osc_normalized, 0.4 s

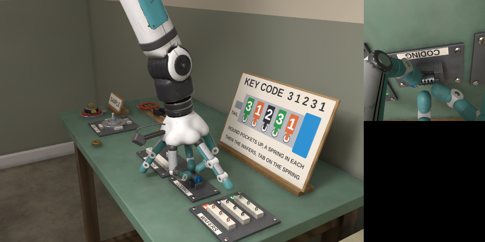R 612 -118 35, 15 -11 -98, 94 31 11, 18, tips 0 -17 133, 113 -36 129, 10 13 133, -10 14 133, -112 -36 130. Base. Camera 173 -657 426, 57 74 -36, 80 -61 0

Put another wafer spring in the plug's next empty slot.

[-0.004, 0.002, 0.027, 0.000, 0.000, 0.000, 0.77, 0.000, 0.000, 0.000, 0.000, 0.000, 0.000, 0.000, 0.000, 0.000, 0.000, 0.000, 0.000, 0.000, 0.000, 0.000, 0.000, 0.000, 0.000]
